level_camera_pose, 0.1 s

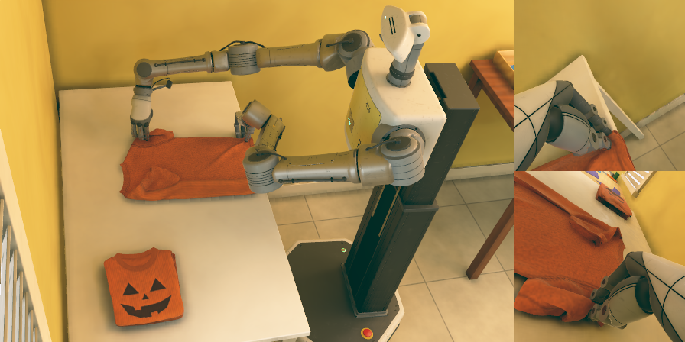R -209 1567 1603, -1 100 -3, -5 -3 -100, 0, tips 17 44 135, 26 56 136, 9 54 136, -11 51 132. L 150 1567 1643, 1 100 -2, 26 -2 -97, 0, tips 17 -43 136, 25 -56 136, 9 -56 137, -12 -52 132. Base. Camera 2365, 9 72 68, 99 -12 0
R448892651499600497495497400000t500500500i500500500m500500500r500500500 L537892661501600498526498403000t500500500i500500500m500500500r500500500 B500500500

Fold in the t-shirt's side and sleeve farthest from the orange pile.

Rt506542478i492476488m496488493 Lt506457477i495522489m497514492
